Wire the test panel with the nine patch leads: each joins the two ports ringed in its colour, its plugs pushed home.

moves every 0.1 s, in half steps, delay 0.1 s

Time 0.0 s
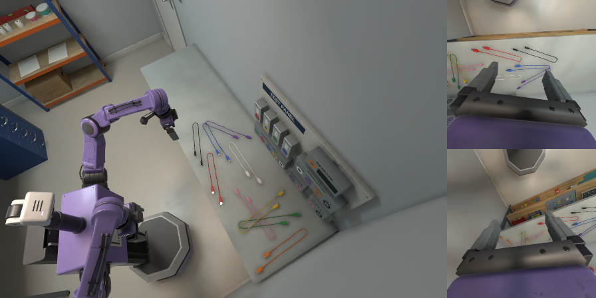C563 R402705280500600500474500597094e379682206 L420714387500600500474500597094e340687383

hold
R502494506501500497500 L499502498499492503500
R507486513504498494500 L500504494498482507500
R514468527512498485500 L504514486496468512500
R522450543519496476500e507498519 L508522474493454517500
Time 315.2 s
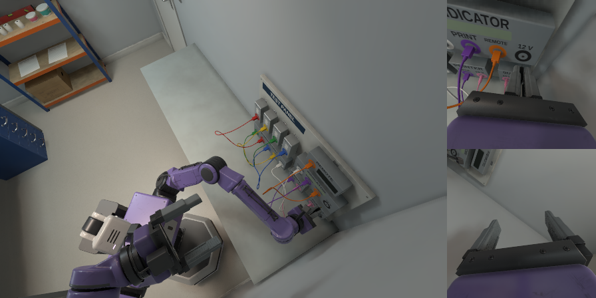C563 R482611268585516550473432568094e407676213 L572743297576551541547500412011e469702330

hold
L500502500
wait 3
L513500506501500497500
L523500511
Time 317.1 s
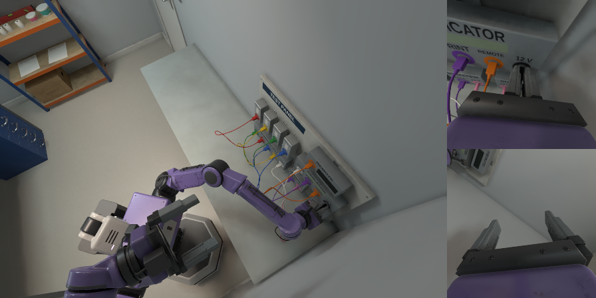C563 R481611268585516550472432568094e407676213 L579743300576550542548500412011e472707328

L518500509
hold
hold
L513500506
L508500504
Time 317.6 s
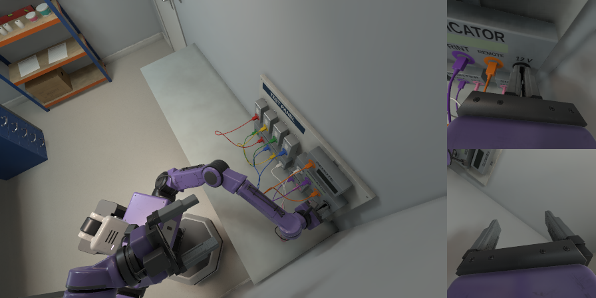C563 R481611268585516550472432568094e407676213 L579743300576550542548500412011e472707328

L504500501
L500500500
L497500499
L497500497
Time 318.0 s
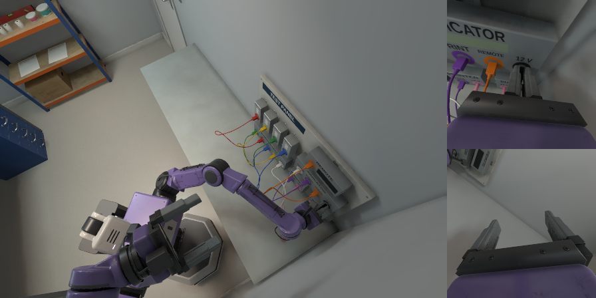C563 R482611268585516550473432568094e407676213 L579743301577549542548500412011e472706329

hold
hold
L497500497501500502522
hold
hold
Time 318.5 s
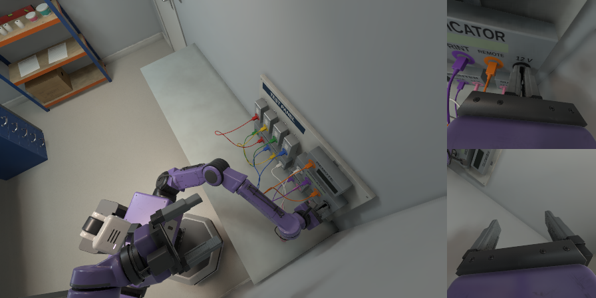C563 R482611268585516550473432568094e407676213 L579743300577548542548500412013e472706329

hold
hold
hold
L480494490
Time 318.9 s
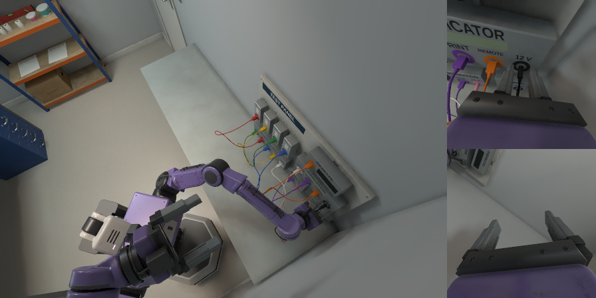C563 R482611268585516550473432568094e407676213 L579743300577549542548500412033e471706329

L459486478e480468498
L434474464
L416464453
L396462445
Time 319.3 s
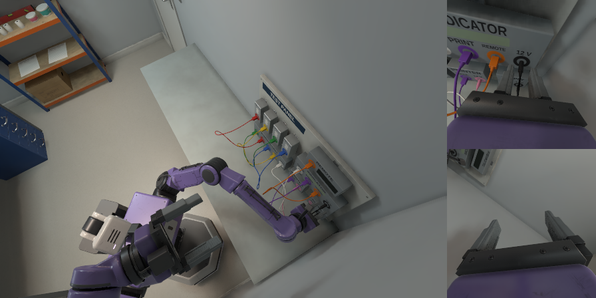C563 R483611268585516550473432568094e407676212 L573742297577549542548500412033e469701329

L383466437500500500517
L375474434
L372484430
L377492433501498502500
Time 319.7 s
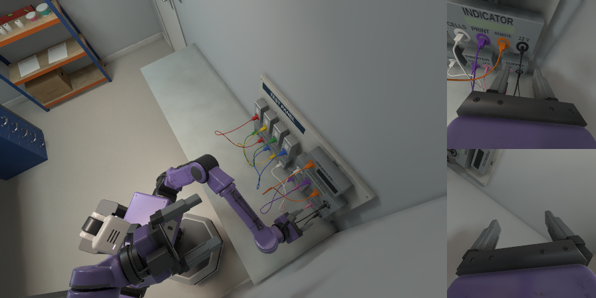C563 R482611268585516550473432568094e407676212 L555736287577548541547500412050e461692328

L387500438499498503500
L403504447
L421506456
L440506468
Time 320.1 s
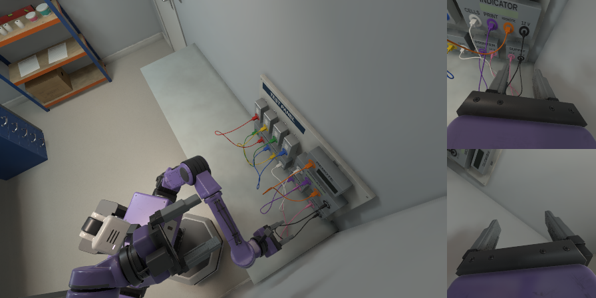C563 R482611268585516550473432568094e407676212 L535735276577549541548500412050e453686324

L458506477
L475504488501500502500
hold
hold
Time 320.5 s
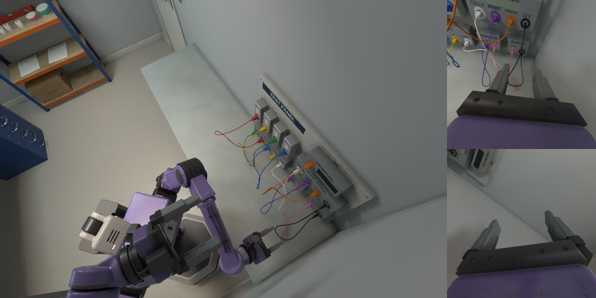C563 R482611268585516550473432568094e407676212 L526736271577549542548500412050e451684321

hold
L500500500
hold
hold
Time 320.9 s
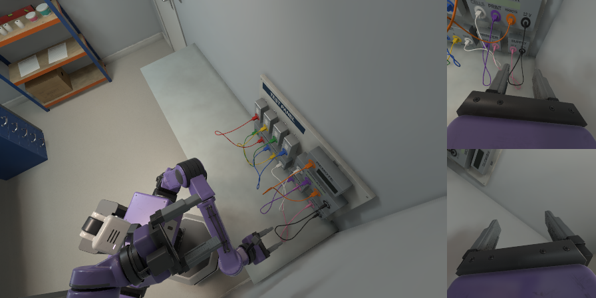C563 R482611268585516550473432568094e407676212 L526736271576549542548500412050e450684321

hold
hold
hold
hold
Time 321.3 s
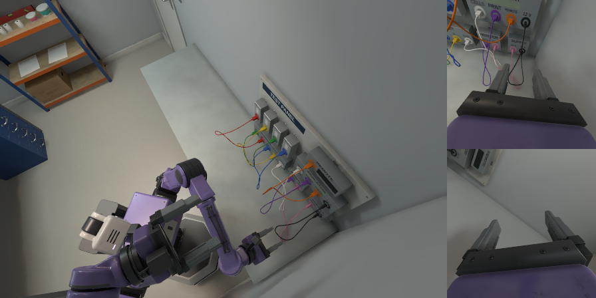C563 R482611268585516550473432568094e407676212 L526736271576549542548500412050e450684321

done
